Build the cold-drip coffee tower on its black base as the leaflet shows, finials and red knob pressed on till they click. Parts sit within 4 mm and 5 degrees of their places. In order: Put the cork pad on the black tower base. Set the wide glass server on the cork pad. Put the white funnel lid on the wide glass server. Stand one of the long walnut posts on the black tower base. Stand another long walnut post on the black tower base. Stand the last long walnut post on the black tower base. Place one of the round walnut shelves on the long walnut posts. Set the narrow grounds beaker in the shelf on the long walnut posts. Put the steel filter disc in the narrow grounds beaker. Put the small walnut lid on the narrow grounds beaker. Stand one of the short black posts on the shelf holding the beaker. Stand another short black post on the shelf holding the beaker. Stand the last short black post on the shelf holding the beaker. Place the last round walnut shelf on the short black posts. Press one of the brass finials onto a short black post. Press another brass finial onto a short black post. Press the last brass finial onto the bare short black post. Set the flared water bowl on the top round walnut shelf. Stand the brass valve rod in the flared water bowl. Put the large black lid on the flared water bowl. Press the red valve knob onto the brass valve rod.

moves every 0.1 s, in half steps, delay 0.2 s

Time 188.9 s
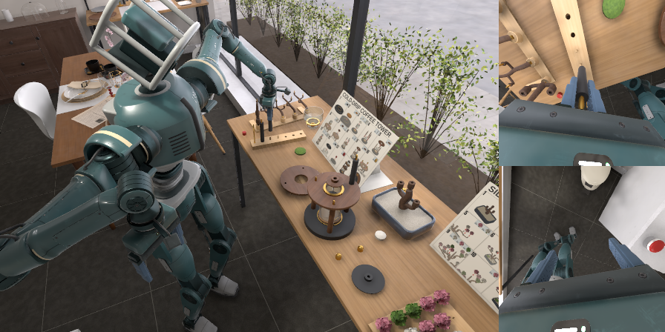C541 R441657356500600500450500413097e372628339 L510721594500600500477500403019e456613591

L529474405
L530476400
L529478401e526522501
L530478400
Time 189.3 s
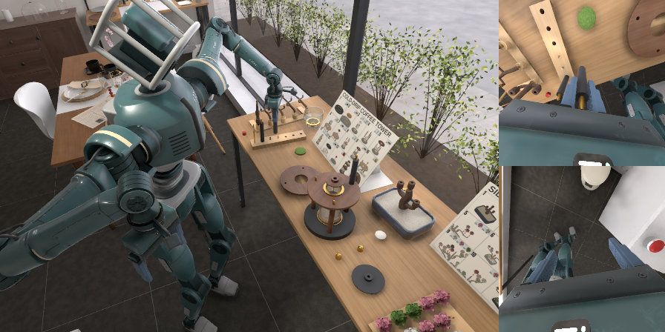C541 R441657356500600500450500413097e372628339 L516714575500600500476500403019e458611590

L532476399
L530476400
L531478402499500498500
L531478402
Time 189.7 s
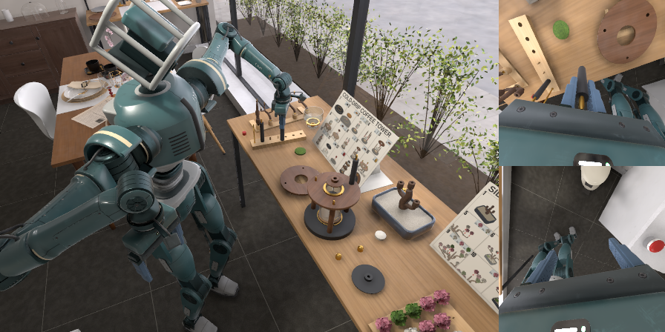C541 R441657356500600500450500413097e372629339 L522709553499600500476500403019e465616590

L530478400
L530476400
L531476402
L531478402
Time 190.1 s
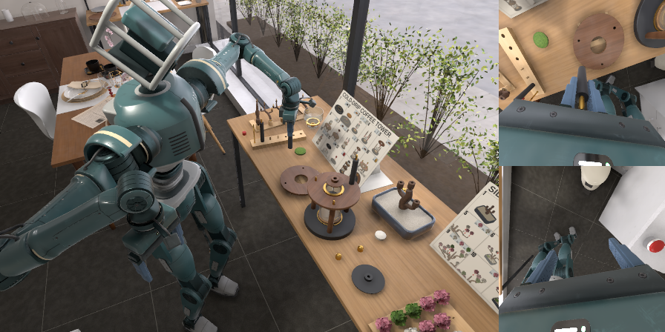C541 R441657356500600500450500413097e372628339 L529703531500600500476500403019e479626587

L530478400e580544443
L530478400
L530476400
L530476400
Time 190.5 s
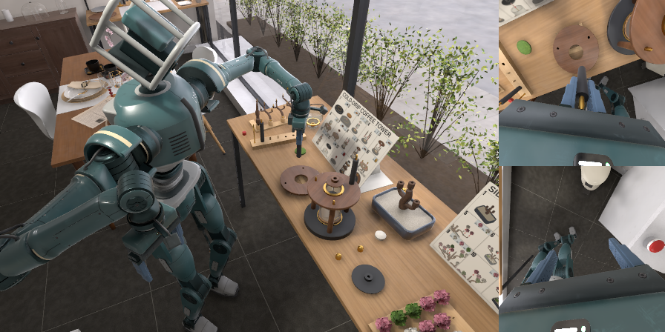C541 R441657356500600500450500413097e372628339 L536698510500600500476500403019e496638577

L531476402
L529478405
L527480413
L521484435
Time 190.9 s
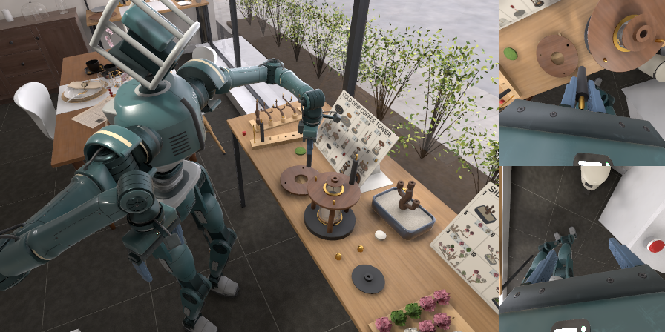C541 R441657356500600500450500413097e372628339 L543693488500600500476500403019e512644560

L513490458
L505496481
hold
hold
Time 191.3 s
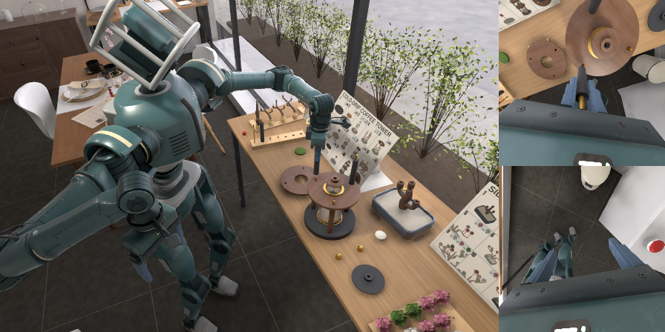C541 R441657356500600500450500413097e372628339 L546690475500600501476500403019e519645546

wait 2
L500502500
L500506500
L501510502
L501510502
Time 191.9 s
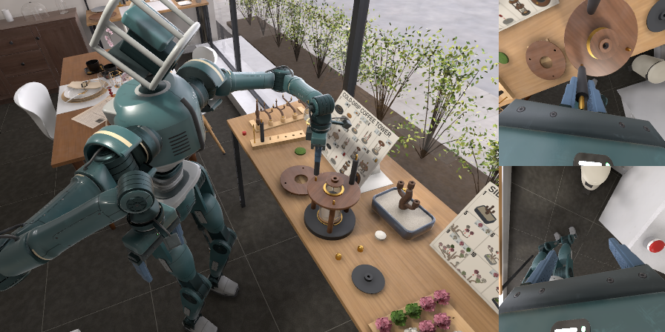C541 R441657356500600500450500413097e372628339 L547690475500600500476500403019e519646545

L498510501
L498510501
L500510500
L502510499
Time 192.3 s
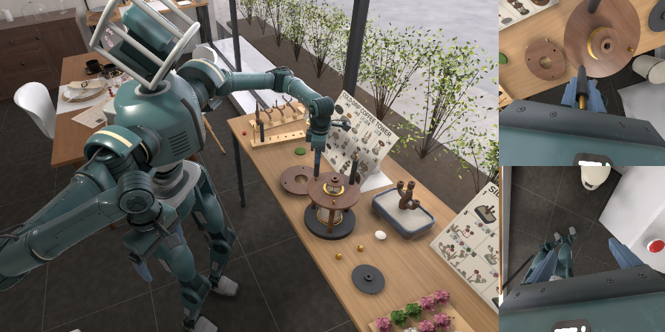C541 R441657356500600500450500413097e372628339 L546692475500600500476500403019e519646546

L500510500
L500510500
L500510500
L500510500
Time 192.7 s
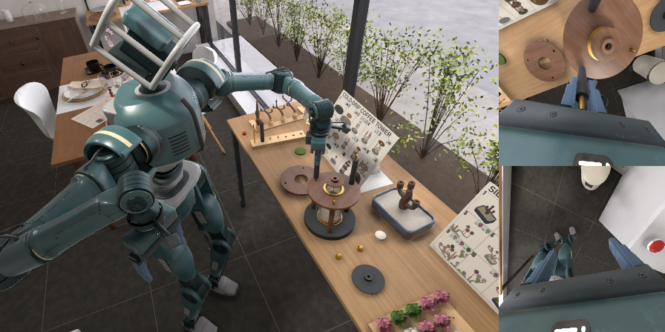C541 R441657356500600500450500413097e372628339 L547695475500600500476500403019e519647546

L500510500
L500510500
L500510500
L500510500
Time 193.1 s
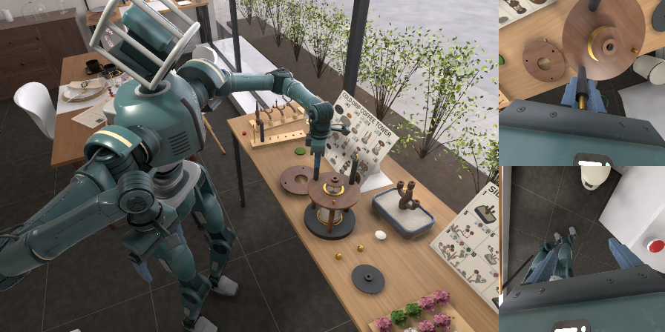C541 R441657356500600500450500413097e372628339 L547697475500600500476500403019e519648546

L500508500
hold
hold
L500502500500500500515
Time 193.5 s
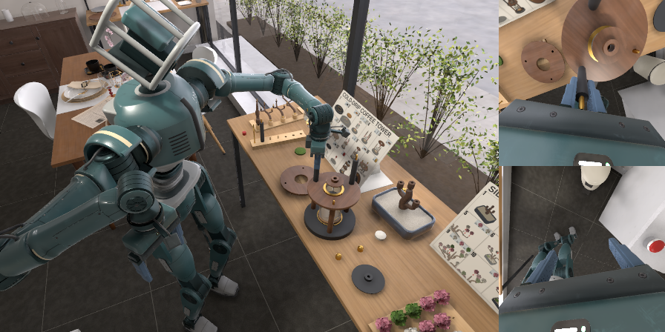C541 R441657356500600500450500413097e372628339 L547699475500600500476500403019e518649546

hold
hold
hold
hold
hold
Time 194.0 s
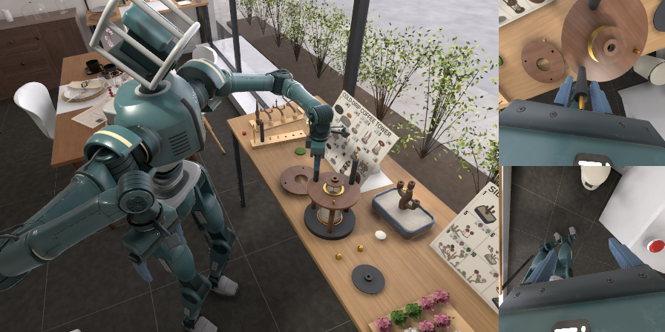C541 R441657356500600500450500413097e372628339 L547699475500600500476500403034e518649546

L500492500
L500480500
L500462500
L500446500
L500436500
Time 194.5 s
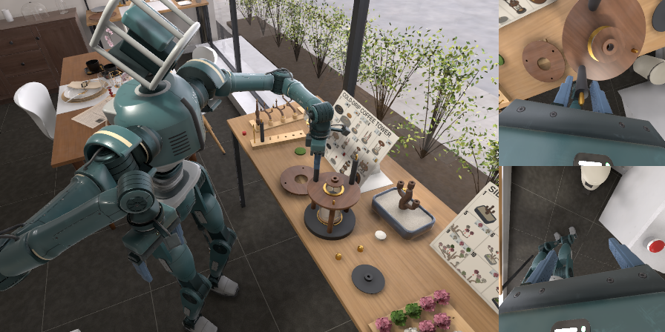C541 R441657356500600500450500413097e372628339 L546696475500600500476500403034e519648546

L499434503
L494438510500498500500
L491448524500496500500e495466524
L480472550500494500500e480464553
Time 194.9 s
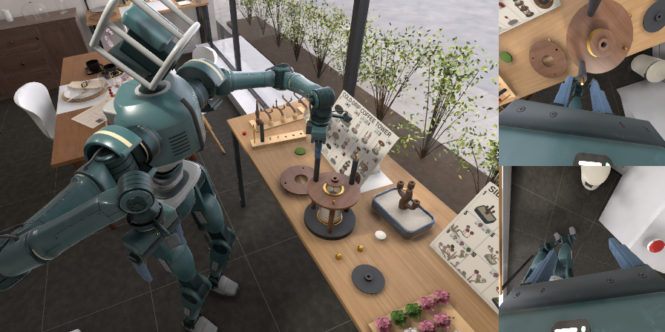C541 R441657356500600500450500413097e372628339 L546682476500600500476500403034e520644545

L470500572500490500500
L465518587500488500500
L463526593501488502500
L462530595501488502500
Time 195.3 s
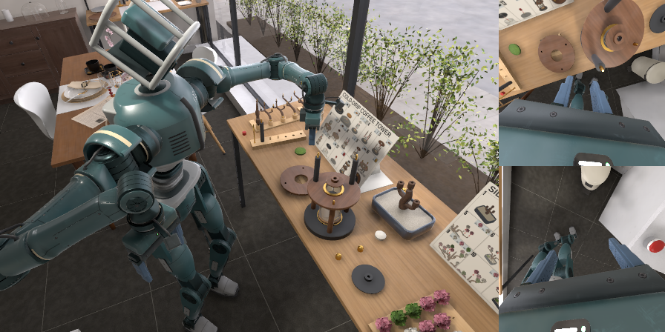C541 R441657356500600500450500413097e372628339 L541678488501600500482500402034e515638556

L462530595500488500500
L462530595500488500500
L461530594501488502500
L461530594501490502500
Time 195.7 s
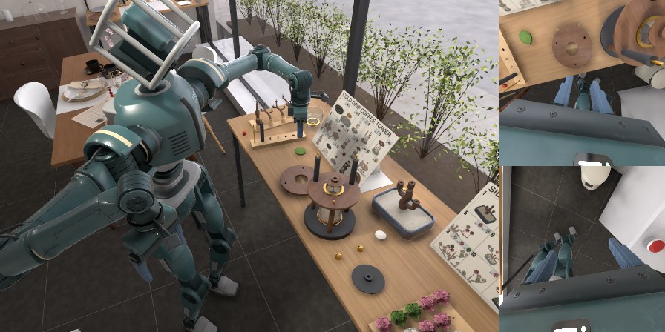C541 R441657356500600500450500413097e372628339 L533685509501600500491500400034e500635574

L462530595500490500500
L461528596500488500500
L462528595500488500500
L462528595500488500500
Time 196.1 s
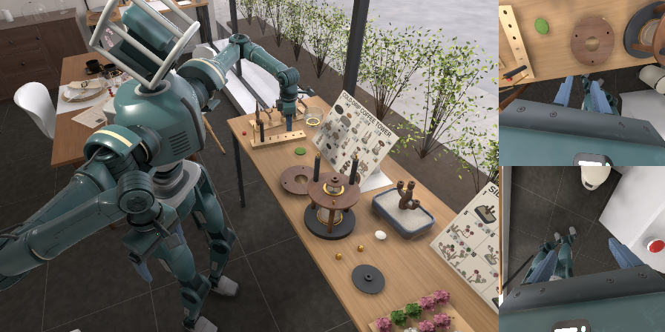C541 R441657356500600500450500413097e372628339 L525691530500600500500500400034e479627587

L462528595501488502500
L461528594501488502500e427468505
L461530594500488500500
L464530594500488500500
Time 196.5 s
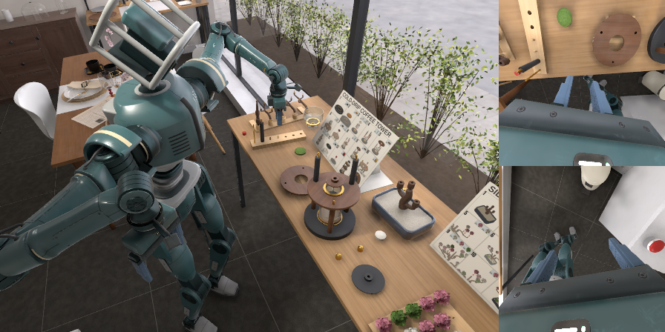C541 R441657356500600500450500413097e372628339 L516698551500600500509500400034e460616591

L462528595500488500500
L462528595500488500500
L462530595500488500500
L464528590500488500500e470500496
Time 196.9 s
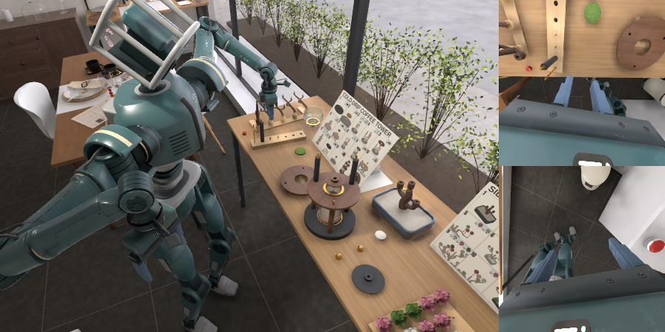C541 R441657356500600500450500413097e372628339 L508704572500600499518499402034e447610590

L469524582502488499500e476506498
L476518562502492499500
L485512538500496500500
L492506518
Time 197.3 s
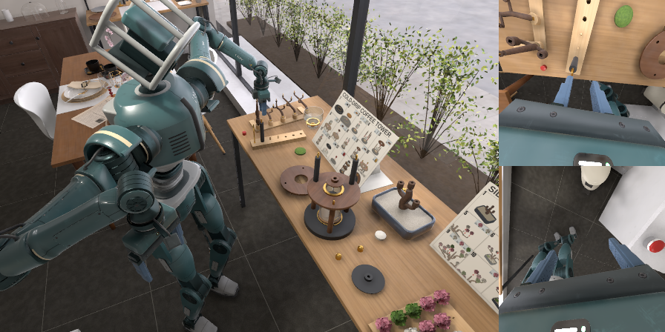C541 R441657356500600500450500413097e372628339 L500710590500600500527500404034e440609589

hold
hold
hold
hold
L500508500
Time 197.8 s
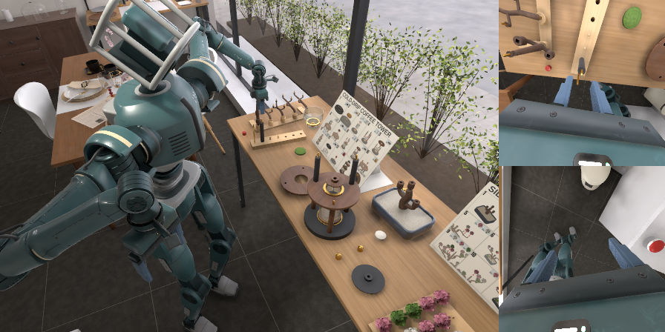C541 R441657356500600500450500413097e372628339 L499711594500600500528499404034e439609589

L500518500
L499534503
L501546502
L500554500
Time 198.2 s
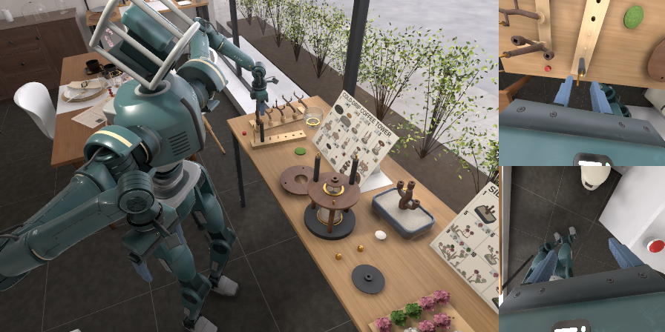C541 R441657356500600500450500413097e372628339 L499714594500600500528500404034e440610589

L500558500
L500560500e533526506
L500558500e535530505
L500550500e530526504
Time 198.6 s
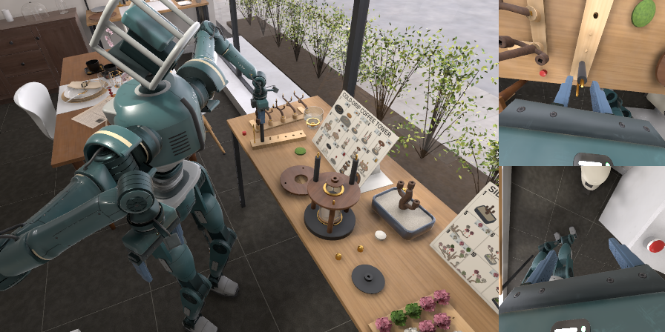C541 R441657356500600500450500413097e372628339 L499726594500600500528500404034e447614591

L500540500
L500526500
L500514500
L500506500
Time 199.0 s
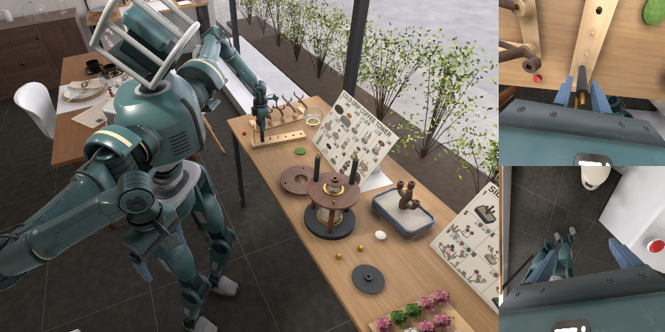C541 R441657356500600500450500413097e372628339 L499737594500600500527500404034e453620592

hold
hold
L499500498500498500478
hold
hold
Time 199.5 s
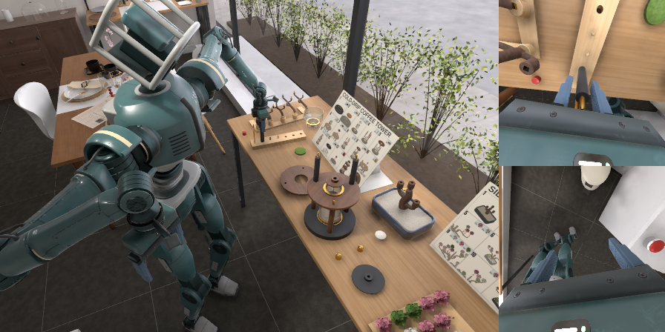C541 R441657356500600500450500413097e372628339 L499738594500600500528500404034e455620592

hold
hold
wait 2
L500500500500502500490
hold
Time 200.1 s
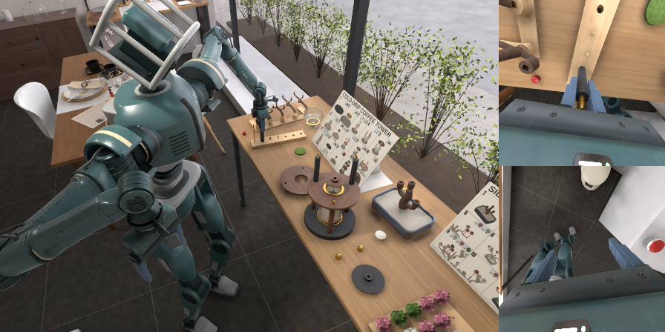C541 R441657356500600500450500413097e372628339 L499738594500600500528500404019e455620592

hold
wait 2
L500492500
L501482502
L500464500
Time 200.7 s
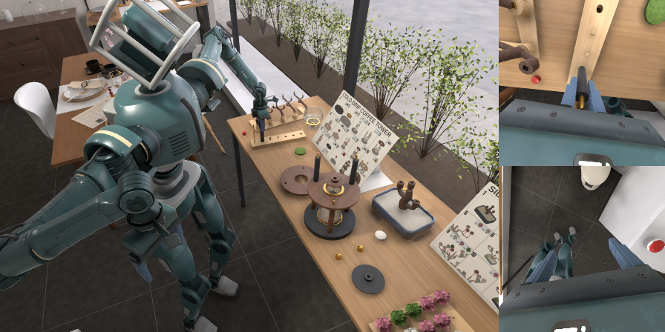C541 R441657356500600500450500413097e372628339 L499738594500600500528500404019e455620592

L500446500
L500432496e456472495
L499426487e452470493
L499428466e460468491
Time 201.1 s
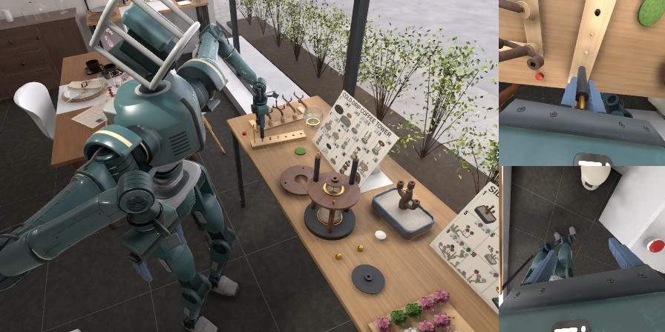C541 R441657356500600500450500413097e372628339 L499730594501600500528500404019e450617592

L498432444501500502500e465470490
L497438426
L496442417
L496442412
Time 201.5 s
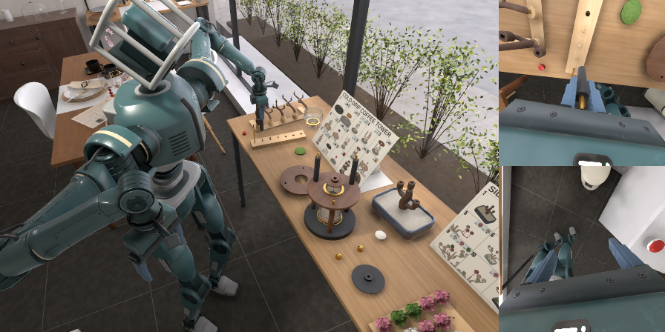C541 R441657356500600500450500413097e372628339 L498715587500600500528500404019e441610590

L496442412
L495444411e494494497
L497446410e500502500
L506454409e522508506
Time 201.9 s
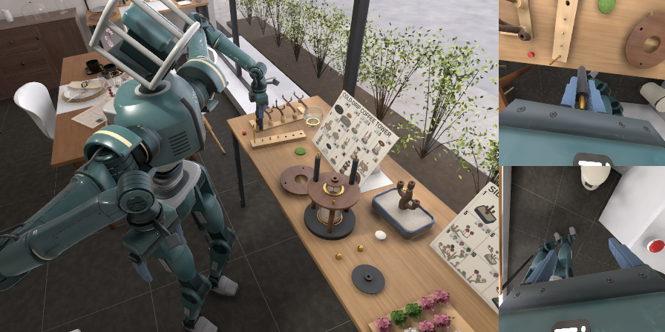C541 R441657356500600500450500413097e372628339 L498701568500600501528501404019e438604588

L514466407e549520513
L524480405500500500500
L534492402
L537500400
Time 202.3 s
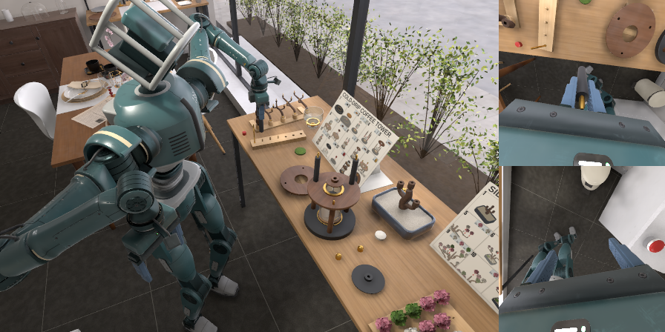C541 R441657356500600500450500413097e372628339 L499691548500600500528500404019e442606589

L540502401
L540500401497498499500
L540500401
L540502401
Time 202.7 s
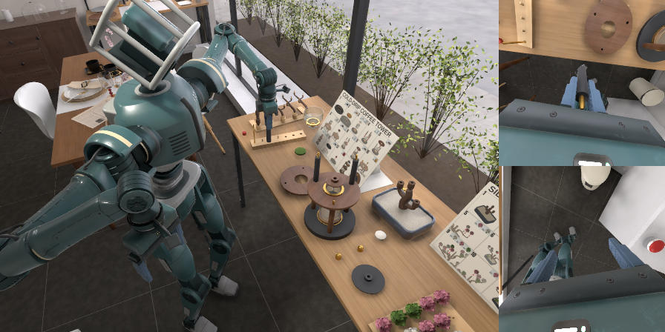C541 R441657356500600500450500413097e372628339 L507690527499600501528501404019e469619590

L539502399
L539500399499500498500e600566417
L539500399e589550410
L539500399
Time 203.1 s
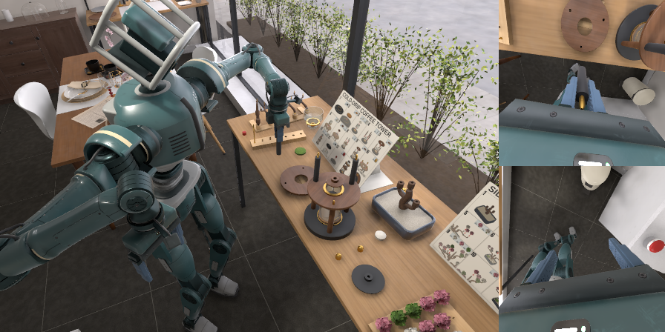C541 R441657356500600500450500413097e372628339 L515690505499600500528500404019e495637578

L541500403
L548500406
L555500411
L564500418
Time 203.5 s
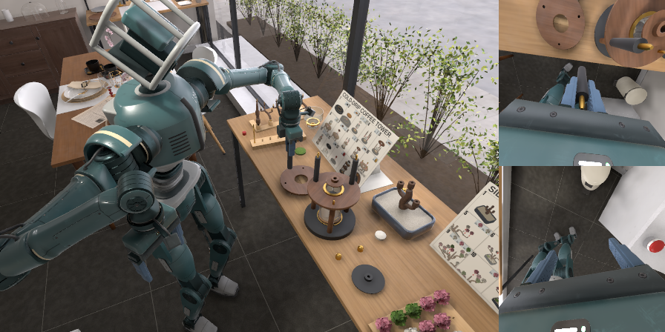C541 R441657356500600500450500413097e372628339 L524690483500600500528501404019e513647557

L571500423
L576500424
L577500426
L574500428497500499500
